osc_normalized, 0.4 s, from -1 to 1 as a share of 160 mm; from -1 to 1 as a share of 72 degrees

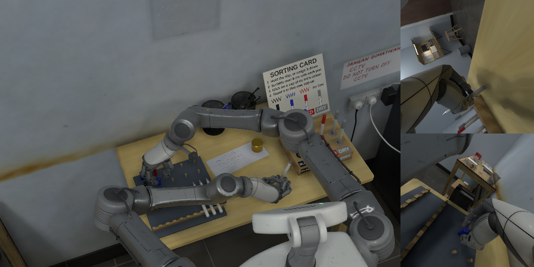R 634 182 44, 0 -1 -100, 5 100 -1, 15, tips 16 34 134, 25 63 135, 7 67 135, -11 44 71. L 477 -175 52, 56 -76 -33, 83 53 18, 4, tips 17 -42 133, 25 -62 136, 7 -63 134, -11 -40 65. Base. Camera -451 394 1602, 60 -20 -77, -35 -94 -3

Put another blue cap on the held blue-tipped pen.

[0.003, 0.003, -0.012, 0.000, 0.000, 0.000, 0.93, 0.002, 0.014, 0.000, 0.001, -0.031, 0.005, 0.000, -0.037, 0.000, 0.000, 0.000, 0.000, 0.000, 0.000, 0.000, 0.000, 0.000, 0.000, 1.00, 0.000, 0.000, 0.000, 0.000, 0.000, 0.000, 0.000, 0.000, 0.000, 0.000, 0.000, 0.000, 0.000, 0.000, 0.000]
